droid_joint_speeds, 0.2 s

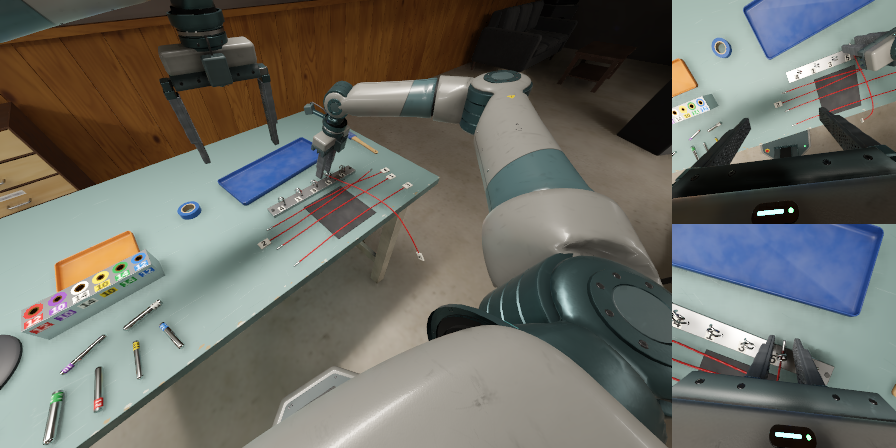R joints 95 48 -102 88 89 -66 15, 722 -325 36, 23 11 -97, 43 -90 0, 34. L joints 112 4 -88 78 110 -98 76, 584 -79 277, 0 0 -100, 0 -100 0, 128. Torso joints 626. Camera 124 -40 527, 56 -32 -76, -49 -87 0

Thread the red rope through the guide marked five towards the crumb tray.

[0.00, 0.00, 0.00, 0.00, 0.00, 0.00, 0.00, 1.00, 0.00, 0.00, 0.00, 0.00, 0.00, 0.00, 0.00, 0.00, 0.000]
